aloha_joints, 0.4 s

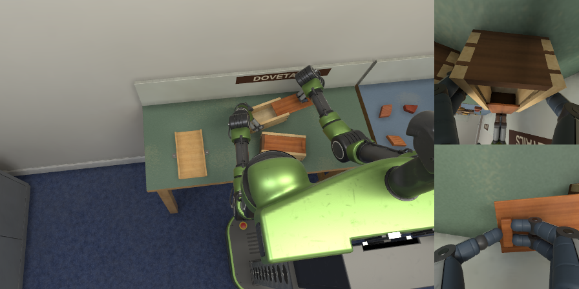R joints -12 27 62 -41 -87 -92, 634 -182 904, 0 -2 -100, -26 96 -2, 10, tips 0 -14 129, 12 14 130, -12 14 129. L joints -5 0 90 17 -41 -155, 563 83 893, 14 -55 -82, 97 26 -1, 93, tips 0 55 145, 12 -55 147, -12 -55 147. Torso joints 748. Base. Camera -71 389 2256, 36 -8 -93, -13 -99 3
[-0.084, 0.003, 1.568, 0.299, -0.719, -2.701, 0.74, 0.000, 0.055, 0.145, 0.012, -0.055, 0.147, -0.012, -0.055, 0.147, -0.206, 0.467, 1.083, -0.716, -1.518, -1.605, 0.08, 0.000, -0.014, 0.129, 0.012, 0.014, 0.130, -0.012, 0.014, 0.129, 0.748, 0.000, 0.000, 0.000]

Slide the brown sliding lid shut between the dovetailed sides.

[-0.085, 0.002, 1.569, 0.298, -0.718, -2.700, 0.62, 0.000, 0.025, 0.143, 0.012, -0.028, 0.146, -0.012, -0.028, 0.146, -0.333, 0.468, 1.083, -0.706, -1.607, -1.504, 0.00, 0.000, 0.005, 0.114, 0.012, -0.001, 0.122, -0.012, 0.000, 0.122, 0.748, 0.000, 0.000, 0.000]
